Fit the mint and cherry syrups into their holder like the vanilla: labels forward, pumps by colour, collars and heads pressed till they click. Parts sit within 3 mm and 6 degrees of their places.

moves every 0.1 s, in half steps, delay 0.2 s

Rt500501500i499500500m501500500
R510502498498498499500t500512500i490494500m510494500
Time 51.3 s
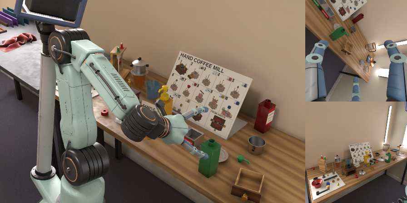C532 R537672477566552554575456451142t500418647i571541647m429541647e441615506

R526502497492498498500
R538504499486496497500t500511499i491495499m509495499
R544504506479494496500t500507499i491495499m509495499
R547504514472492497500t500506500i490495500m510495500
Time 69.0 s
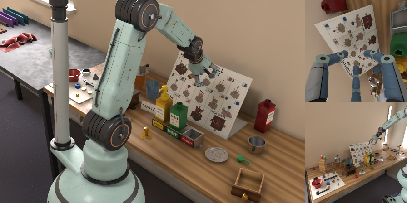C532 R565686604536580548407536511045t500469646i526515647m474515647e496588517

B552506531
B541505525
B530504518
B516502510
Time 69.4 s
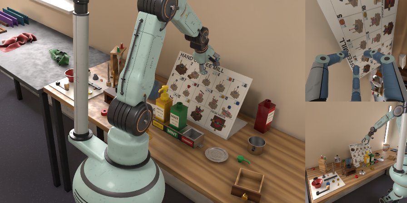C532 R570687629531580551406535502045t500469646i526515647m474515647e509588536

hold
hold
hold
hold
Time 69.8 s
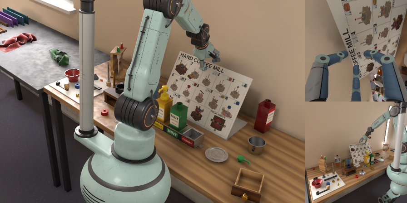C532 R570686633531580551406535500045t500469646i526515647m474515647e511588540

hold
hold
hold
hold
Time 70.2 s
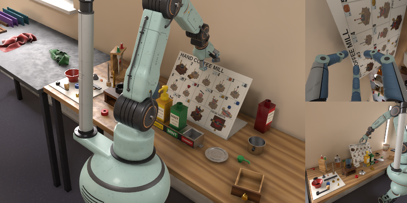C532 R570686633531580551407535501045t500469646i526515647m474515647e511588539

hold
hold
R517496493
R533490485
R552484477500502500500
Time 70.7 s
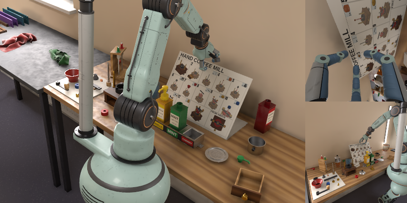C532 R571686633531580551407536500045t500469646i526515647m474515647e512588539

R566478472499502498500
R581474466495504493500
R591472462493506490500
R592472461491508487500
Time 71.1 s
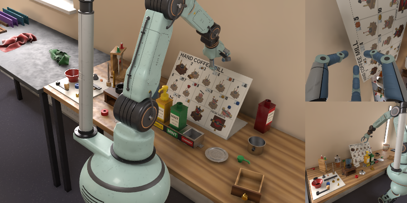C532 R585681627533580550407537501045t500469646i526515647m474515647e515589538

R592472461488510486500
R594472460488510486500
R594474460491508487500
R597480461492508488500
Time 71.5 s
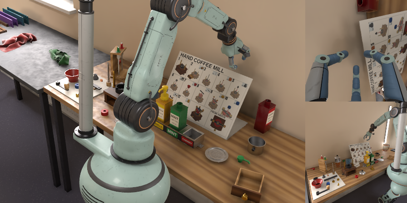C532 R606675618543580541411546504045t500469646i526515647m474515647e519590538

R597490461493508493500
R595510462491508497500
R587530465489506502500
R568546473485504513500
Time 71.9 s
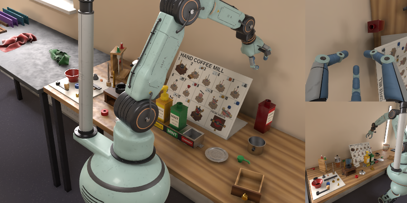C532 R624673610549580535414550505045t500469646i526515647m474515647e526593539

R550554481481504522500
R534556489480504528500
R523554494481502530500
R515554497483502531500
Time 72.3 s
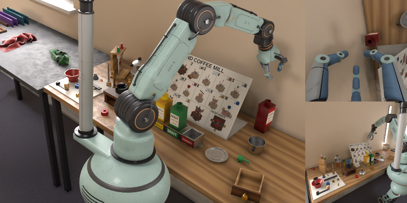C532 R638685604537591521407537502045t500469646i526515647m474515647e544606546

R512556499483502531500
R508558502483500531500
R506560501485500527500
R504560502487502523500
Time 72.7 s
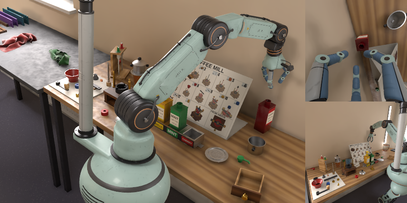C532 R640697603514599508401514500045t500469646i526515647m474515647e558624553

R501556502490502517500
R500548500494500509500
R500534500498500504500
R500518500499500503500
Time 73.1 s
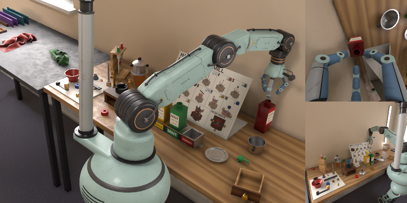C532 R640709603501600501400501500045t500469646i526515647m474515647e565639557

hold
hold
hold
R498510504
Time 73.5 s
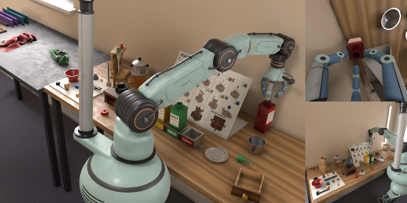C532 R640712603500600500400500500045t500469646i526515647m474515647e566643558

R496520508
R497528507
R499530503t500504501i495497500m505497500
R500526500
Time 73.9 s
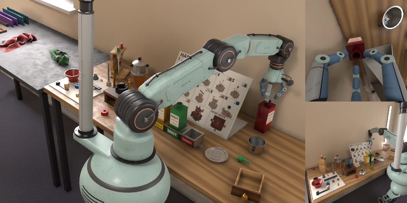C532 R640715604500600500400500500045t500469646i526515647m474515647e566644559

R500518500t500504501m505497500
R500510500t500506500i495497500m505497500
Rt500506500i495497500m505497500
Rt500506500m505497500
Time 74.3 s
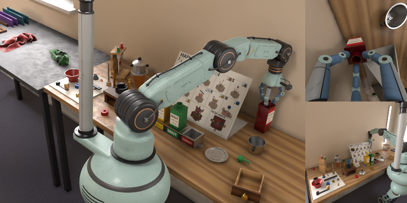C532 R640720604500600500400500500033t500475647i521512647m479512647e567645559

Rt500506500m505497500
Rt500506500i500500499m505497500
Rt500502499i498499499m502499499
Rt500509495i488493494m511493494
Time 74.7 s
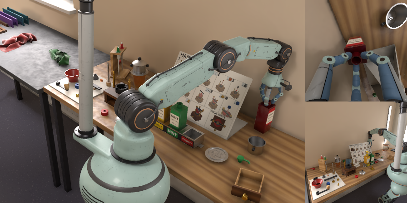C532 R640720604500600500400500500025t500480648i519511647m484510648e567645559

Rt500516491i479488489m518489488
Rt500517492i479488489m519489488
hold
hold
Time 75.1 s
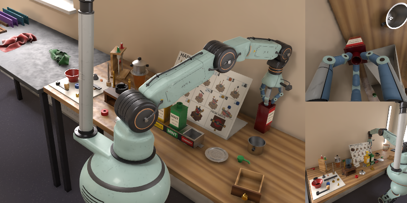C532 R640720604500600500400500500022t500481647i517510646m485509646e567645559

Ri481489489
R500498500
R500488500
R499476498
R499454498500504500500t500517492i480488488m520489488
R498438497500508500500t500519490i477486486m522487486
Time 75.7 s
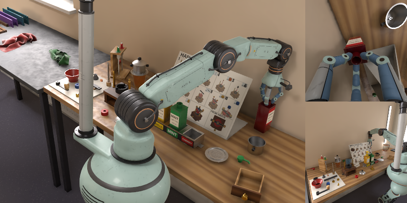C532 R640718604500600500400500500021t500481647i517510646m485509646e566644559

R492418488500514500500t500521489i475485484m524486484
R484408477500520500500t500522488i474484482m525485482
R473410458500526500500i474484483
R463426443500530500500
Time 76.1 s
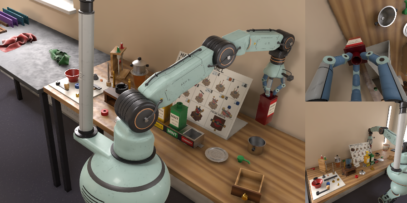C532 R638702602500600500401500510021t500482646i517510646m485509646e564636556

R457450433500532500500
R453472428498534501500
R447486430498536501500
R442492436498536501500
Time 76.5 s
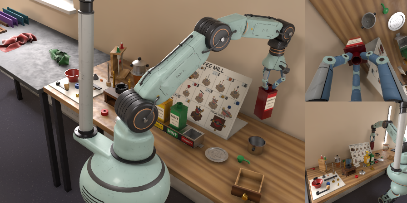C532 R630691588500600500406500534021t500482646i517510646m486509646e553615547

R434494446498536501500
R427494458498536501500
R426494470500536500500
R425494479500536500500
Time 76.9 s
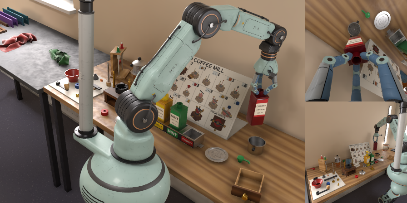C532 R618691577500600500417500555021t500482646i517510646m486509646e544604541

R421494486498536501500
R418494493499536503500
R418494500499536503500
R419494505498536501500
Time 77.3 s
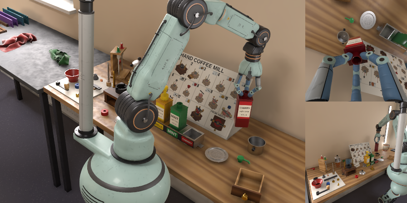C532 R599690573500600500438500578021t500482646i517510646m486509646e528592534

R415496507500536500500
R410498510500536500500
R407502513499534503500
R407506513499532503500
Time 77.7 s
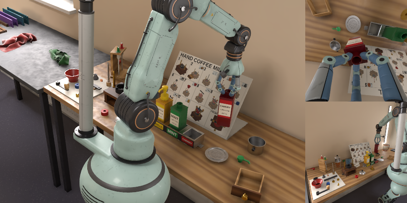C532 R580690574501600500461500592021t500482646i517510646m486509646e515587530

R411518512501530502500
R417528510500526500500
R434538509500520500500i473485482m524485483
R456542506501514502500
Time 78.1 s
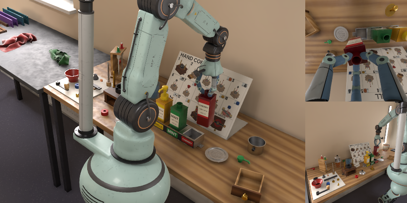C532 R560694577501600500483500599021t500482646i517510646m486509646e506584527

R476540504501510502500
R489530502501506502500
R496516501
hold
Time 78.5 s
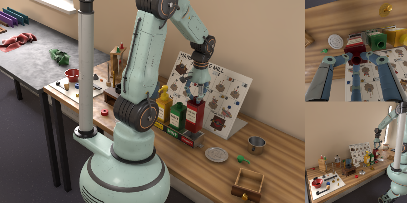C532 R554703578500600500491500600021t500482646i517510646m485509646e507585529

R500496500500500500500
hold
R502498499
R502502499
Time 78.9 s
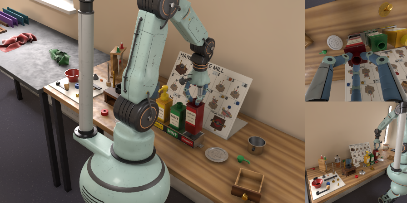C532 R553704578500600500492500600021t500482646i517510646m485509646e508585529

R504506499499502503500
R503510501
R502512499
R499512498
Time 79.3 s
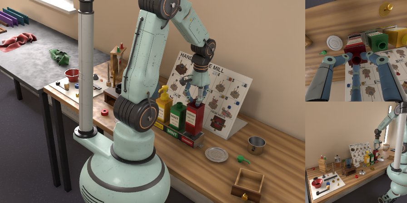C532 R554706578499600500492500600021t500482646i517510646m485509646e509586530

R499512498
R500512500
R500514500
R500512500
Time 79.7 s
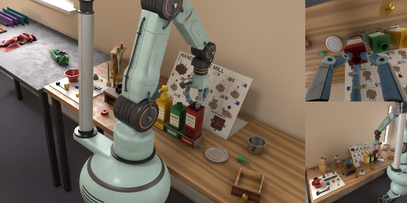C532 R554709578499600500492500600021t500482646i517510646m485509646e511586532

R500510500
R500504500
hold
hold
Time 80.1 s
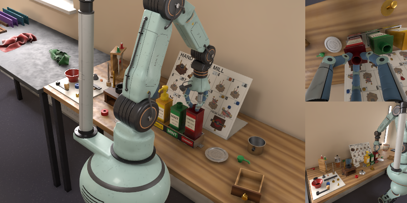C532 R554712578499600500492500600021t500482646i517510646m485509646e512587534

R500506500
R500516500
R500522500
R499522498
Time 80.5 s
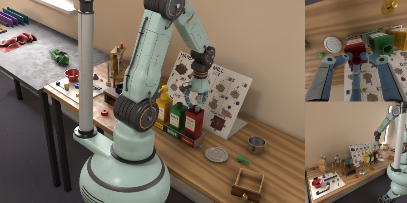C532 R554714578499600500492500600021t500482646i517510646m485509646e513588535

R499518498
R499516498t500517492i479488488m519488489
R500510500t500506498i493496497m507496497
Rt500499500i501500500m499500500
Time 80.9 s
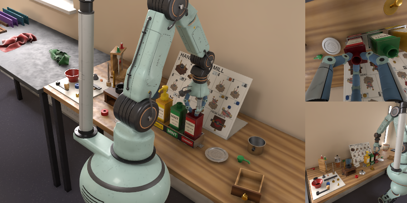C532 R554719578499600500492500600021t500482646i517510646m485509646e516589537

R500500500t500497500i503501500m497501500
Rt500495500i504502500m496502500
Rt500489499i509505499m490506499
Rt500491500i508505500m491505500
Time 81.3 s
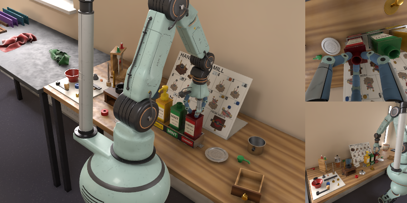C532 R554719578499600500492500600027t500478647i520511647m483510646e516589538

Ri504503500
Rt500499500
R500498500
R500482500
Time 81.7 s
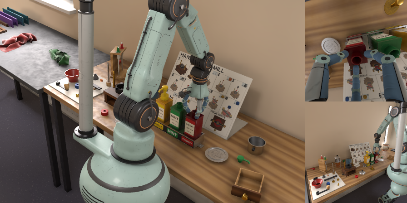C532 R554719578499600500492500600045t500470647i526516646m474515646e516589538

R499464503t500505500i496497500m504498500
R497444509502498496500
R492434517507496493500t500505500i496497500m504498500
R485438535515496487500t500501500i499499500m501499500
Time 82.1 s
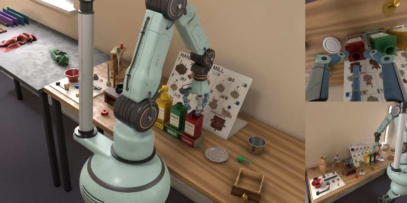C532 R554712579500600501492499600038t500473647i524514646m476514646e512587534

R479450551524494481500t500506498i492496497m508495497
R478464556528494481500t500501500i498499500m502499500
R478474553529494482500t500507497i491495496m509495496
R480480555531494481500t500498501i502501501m498501501
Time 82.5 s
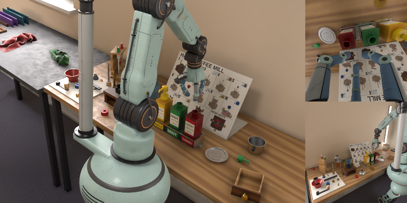C532 R550700589512598517487485598027t500478646i519511645m482511645e502583525

R479484558532492483500t500498501
R475486566531490486500
R473488574529488490500
R470488588521488495500
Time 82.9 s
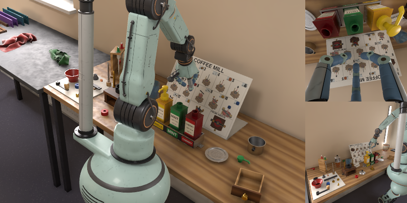C532 R546697600521591536480468592029t500477646i519511646m481511646e499583521

R466490596514486503500
R464492600511484505500m500500501
R466494599508486504500
R464496597505488504500
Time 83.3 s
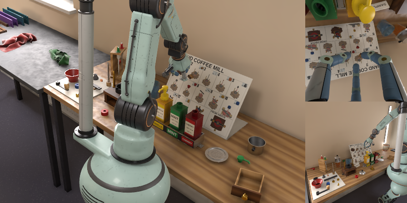C532 R538694623518584552469455584031t500476646i520512646m480512646e502584529

R467500593504490502500
R473508577503492501500
R477516562
R485520542500498500500
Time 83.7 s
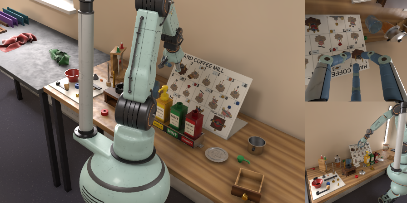C532 R532694642513583555464453580031t500476646i520512646m480512647e505588542

R491522523500498500500
R497514509
R498506501
hold
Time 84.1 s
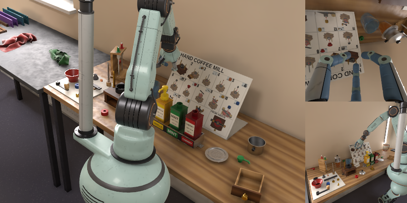C532 R529698648512583555463453580031t500476646i520512646m480512647e506591548

hold
hold
B500502500
B500505500
B500509500
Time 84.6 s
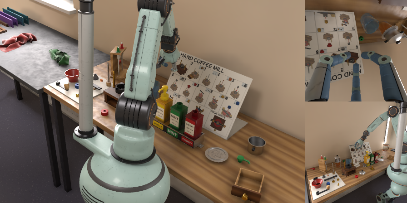C532 R529698648512583555463452580031t500476646i520512646m480512647e505591549

B500513500
B500517500
B500521499
B500524499
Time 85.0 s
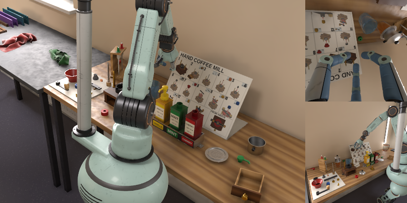C532 R526698651512583555463452580031t500476646i520512646m480512647e502591552

B501526499
B501529500
B500532500
B500534500
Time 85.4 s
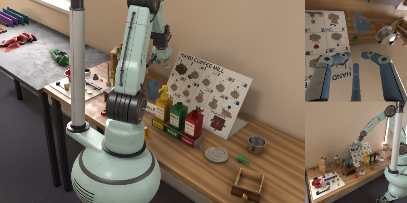C532 R520698657512583555463452580031t500476646i520512646m480512647e496591558

B500535499
B501537499
B501538499
B500538499
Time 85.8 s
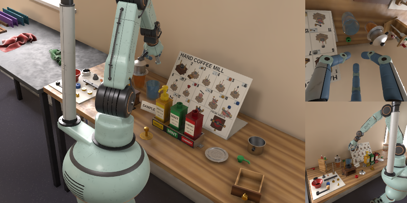C532 R509698667512583555463452580031t500476646i520512646m480512647e485591568

B500538499
B500539500
B501538500
B501536499
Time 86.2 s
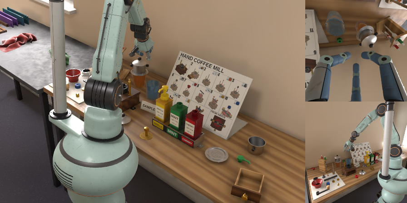C532 R498698679512583555463452580031t500476646i520512646m480512647e473591579

B501535499
B500534499
B500531500
B500528500
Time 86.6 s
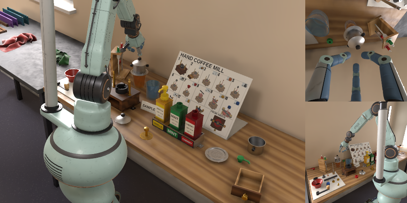C532 R485698691512583555463452580031t500476646i520512646m480512647e459591593

B500526500
B500524499
B501520499
B501516500
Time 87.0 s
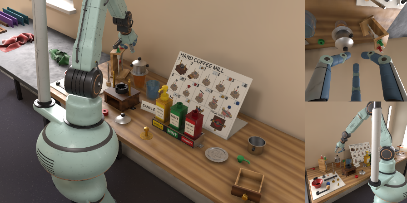C532 R476698700512583555463452580031t500476646i520512646m480512647e451591601

B500512500
B500509500
B500505500
hold
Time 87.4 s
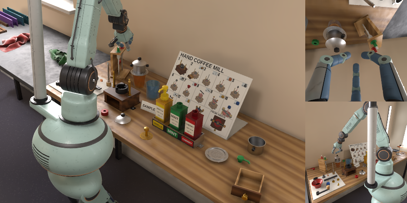C532 R472698704513583555464453580031t500476646i520512646m480512647e447591605

hold
hold
hold
hold
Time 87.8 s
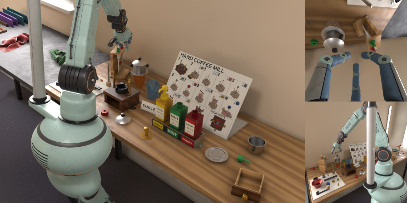C532 R471698705513583555464452580031t500476646i520512646m480512647e447591605

R494490512
R488480525500500497500
R483472539499498496500
R478466552500496493500
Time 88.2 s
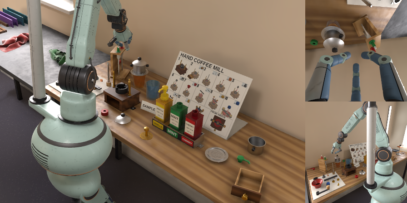C532 R470697707513583555463452580031t500476646i520512646m480512647e446591606

R471470567500496490500
R467484574498496487500
R470510565492498481500
R477534548490500478500
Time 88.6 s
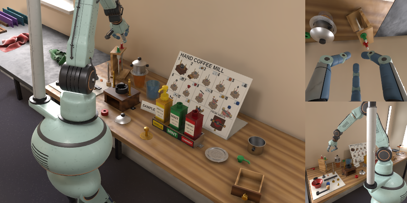C532 R465690719517582555459455579031t500476646i520512646m480512647e443594613

R486546529492502479500
R493544515493502483500
R498538504495502489500
R498530501
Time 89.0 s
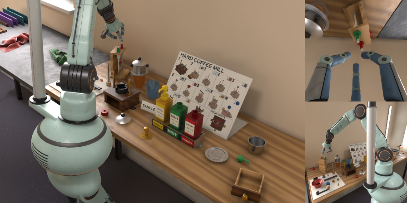C532 R461698728529582549453468582031t500476646i520512646m480512647e440600624

R500516500499500498500
hold
hold
hold
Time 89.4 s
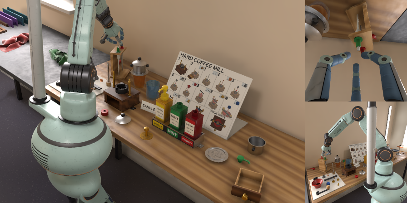C532 R461703728533582547452471583031t500476646i520512646m480512647e440602627

R496506505
R494514509
R494524509
R496530505
R498532501
